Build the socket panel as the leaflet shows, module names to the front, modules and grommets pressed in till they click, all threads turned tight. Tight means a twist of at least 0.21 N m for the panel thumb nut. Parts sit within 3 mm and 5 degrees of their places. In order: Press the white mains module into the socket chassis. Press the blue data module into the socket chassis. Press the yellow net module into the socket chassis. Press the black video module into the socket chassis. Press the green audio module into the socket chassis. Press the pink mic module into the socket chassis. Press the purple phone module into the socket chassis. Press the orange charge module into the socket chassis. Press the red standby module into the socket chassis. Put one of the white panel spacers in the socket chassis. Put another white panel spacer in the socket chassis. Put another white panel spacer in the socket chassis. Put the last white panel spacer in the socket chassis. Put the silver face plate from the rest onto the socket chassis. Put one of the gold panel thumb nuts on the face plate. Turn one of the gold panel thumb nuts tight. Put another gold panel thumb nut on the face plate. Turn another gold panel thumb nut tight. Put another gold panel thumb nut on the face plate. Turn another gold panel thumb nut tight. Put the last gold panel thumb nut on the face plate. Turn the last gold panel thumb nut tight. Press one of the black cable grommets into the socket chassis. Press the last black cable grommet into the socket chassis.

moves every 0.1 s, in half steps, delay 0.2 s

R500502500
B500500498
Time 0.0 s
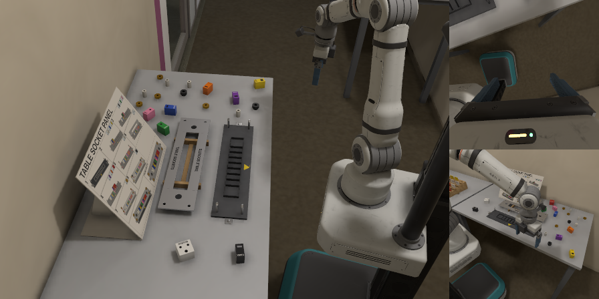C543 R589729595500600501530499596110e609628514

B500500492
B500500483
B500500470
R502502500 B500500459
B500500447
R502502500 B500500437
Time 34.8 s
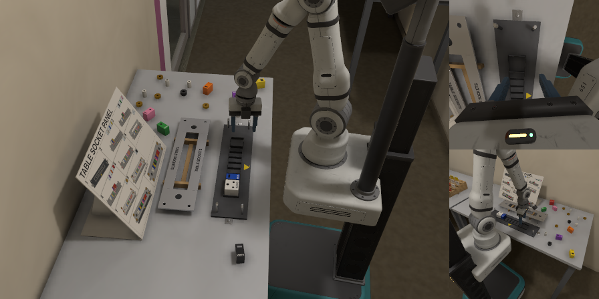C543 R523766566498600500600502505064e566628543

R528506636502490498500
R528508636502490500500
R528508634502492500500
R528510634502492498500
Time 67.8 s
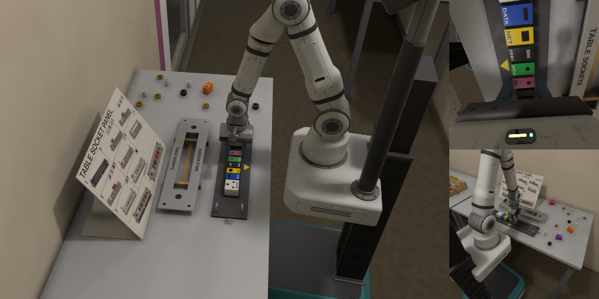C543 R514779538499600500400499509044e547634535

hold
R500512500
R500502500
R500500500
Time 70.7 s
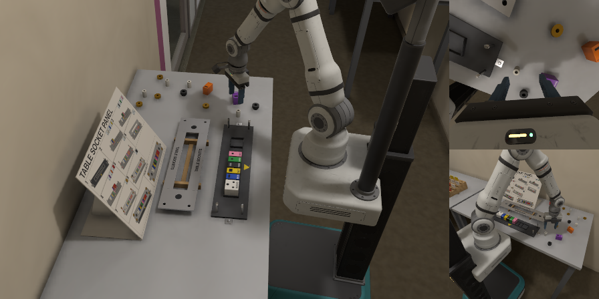C543 R516769617499600500462499592064e555641573

R501524542502526500500
R502518518502516498500
R499510506
R500504502500502500500
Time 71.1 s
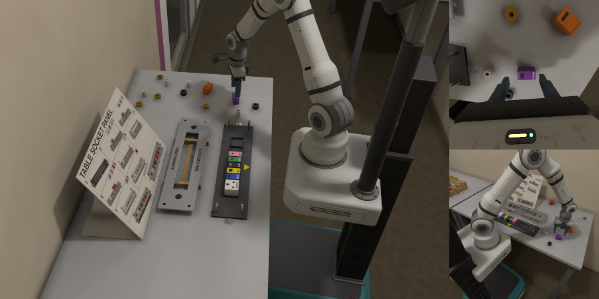C543 R516773630499600500484499599064e553646580

R500502500
hold
R500510498
R500522500
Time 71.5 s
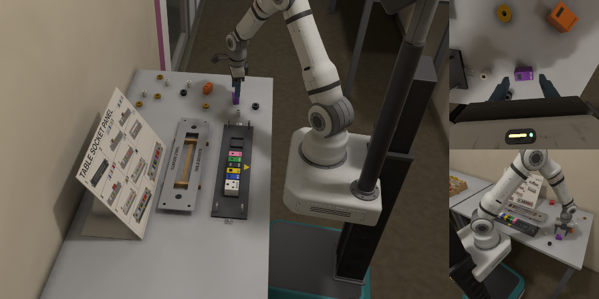C543 R516774631499600500486499599064e553646580

R500532500
R498534500
R500530500500500500460
R500522500500500500460
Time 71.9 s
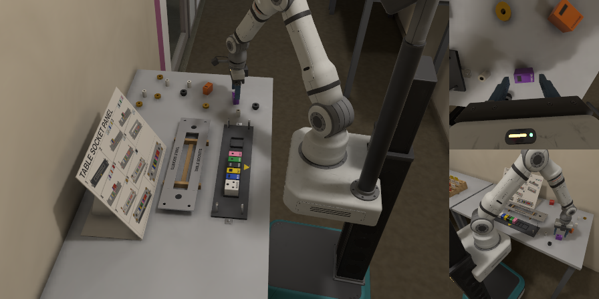C543 R516778631500600500486499599064e551649583

R500512500500500500460
R500504500500500500460
R500502500500500500460
R502502500500500500490
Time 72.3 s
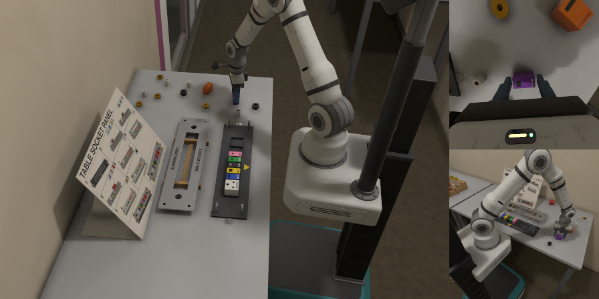C543 R516782631500600500486500599045e550650584

R500502500500500500490
R500502500500500500490
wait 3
R500484498500504500500
R499464492500510500500
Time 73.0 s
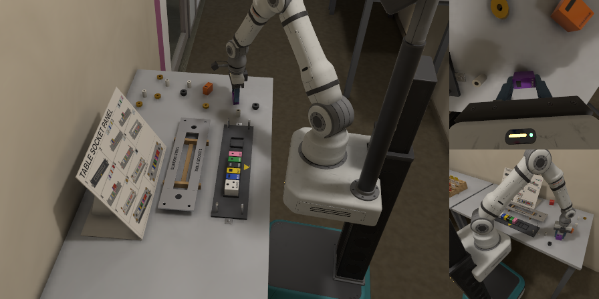C543 R516782631500600500486500599044e550650584

R498446464500532500500
R500440432500554500500
R500448399500570500500
R499460377500574500500
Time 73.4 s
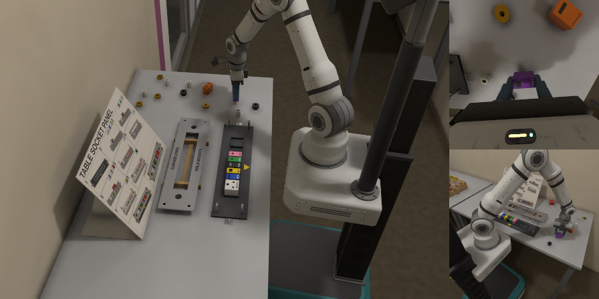C543 R516774626499600501501499600044e554643576

R498474367498574500500
R498482365498572500500
R498490365498570500500
R499496363500570500500
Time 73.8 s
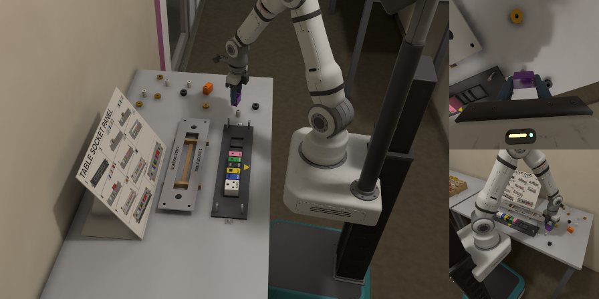C543 R516766601499600501551500586044e558634559

R499500363500570500500
R499504363498570502500
R498508369498572502500
R499514377498572500500
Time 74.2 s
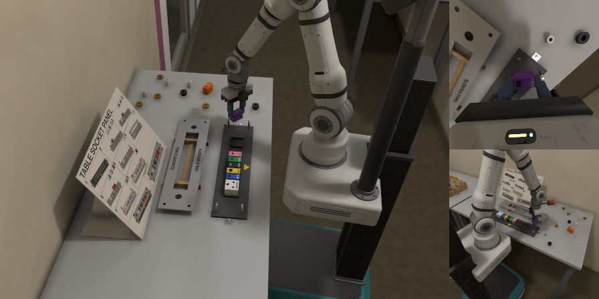C543 R515764573500600501586499552044e562629544

R498518399498564500500
R497520425498552500500
R497520455498538502500
R499516478498526500500
